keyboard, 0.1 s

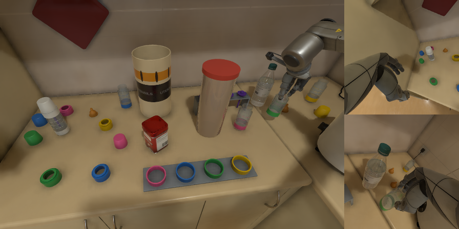R 465 400 566, 0 100 0, 84 0 54, 35, tips 14 24 134, 26 75 136, 6 74 135, -11 44 64. L -399 144 159, 0 100 -1, 80 -1 -61, 59, tips 12 -13 134, 26 -89 135, 6 -89 135, -11 -43 71. Base. Head -8 42. Camera 545, 0 67 74, 100 0 0

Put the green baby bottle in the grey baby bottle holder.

R> a13 r5 s18 q3 x15 thumb 0 2 -1 index 0 -1 0 ring 0 1 -1
